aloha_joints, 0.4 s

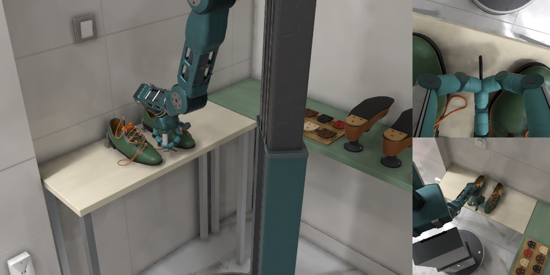R joints 54 12 67 -39 -88 -75, 226 -320 23, 0 0 -100, 90 43 0, 0, tips 0 -7 137, 7 4 137, -7 4 135. Torso joints 829. Base. Camera 148 1215 934, -4 -87 -49, -100 5 -1
[0.944, 0.216, 1.164, -0.684, -1.541, -1.307, 0.00, 0.000, -0.007, 0.137, 0.007, 0.004, 0.137, -0.007, 0.004, 0.135, 0.829, 0.000, 0.000, 0.000]

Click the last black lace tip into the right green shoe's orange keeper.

[0.939, 0.201, 1.220, -0.690, -1.563, -1.328, 0.00, 0.000, -0.002, 0.133, 0.000, 0.000, 0.132, -0.002, 0.001, 0.132, 0.829, 0.000, 0.000, 0.000]
